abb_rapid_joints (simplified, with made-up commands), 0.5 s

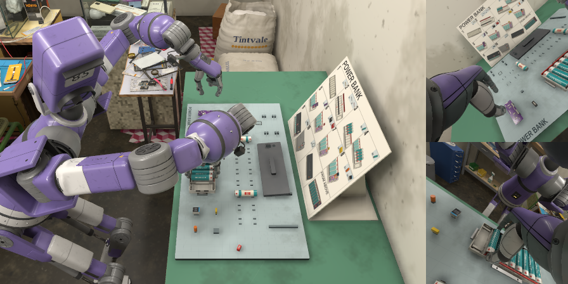R joints 144 16 -113 74 -37 103 52, 467 -61 41, 0 0 -100, -100 0 0, 41, tips 15 9 124, 15 85 125, 6 45 63, -10 43 55. L joints 151 73 -95 122 85 -75 41, 487 252 111, 0 0 -100, -98 17 0, 23, tips 15 -20 125, 15 -73 126, 6 -44 74, -10 -40 67. Torso joints 341. Base. Camera 509 -857 911, -1 73 -68, 100 0 -1
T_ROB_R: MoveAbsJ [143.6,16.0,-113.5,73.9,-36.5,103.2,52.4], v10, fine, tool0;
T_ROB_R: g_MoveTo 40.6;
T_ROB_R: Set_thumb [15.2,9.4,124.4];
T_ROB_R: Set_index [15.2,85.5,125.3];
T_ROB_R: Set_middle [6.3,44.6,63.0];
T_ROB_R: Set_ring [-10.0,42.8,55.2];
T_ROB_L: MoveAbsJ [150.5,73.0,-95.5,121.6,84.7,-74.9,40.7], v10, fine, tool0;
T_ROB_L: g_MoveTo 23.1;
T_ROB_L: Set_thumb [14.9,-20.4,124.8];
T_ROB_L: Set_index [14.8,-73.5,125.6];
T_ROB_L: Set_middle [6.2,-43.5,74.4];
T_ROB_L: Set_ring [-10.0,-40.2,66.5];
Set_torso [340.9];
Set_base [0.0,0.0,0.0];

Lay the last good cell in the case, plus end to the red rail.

T_ROB_R: MoveAbsJ [144.3,16.0,-113.0,73.4,-36.0,104.2,52.7], v20, fine, tool0;
T_ROB_R: g_MoveTo 37.2;
T_ROB_R: Set_thumb [15.3,13.2,124.4];
T_ROB_R: Set_index [15.2,81.3,125.3];
T_ROB_R: Set_middle [6.3,43.6,73.5];
T_ROB_R: Set_ring [-10.0,40.4,65.3];
T_ROB_L: g_MoveTo 23.3;
T_ROB_L: Set_thumb [14.7,-20.5,124.8];
T_ROB_L: Set_index [14.4,-73.3,125.0];
T_ROB_L: Set_middle [6.1,-43.6,74.6];
T_ROB_L: Set_ring [-9.7,-40.2,66.2];
Set_base [0.0,0.2,0.0];
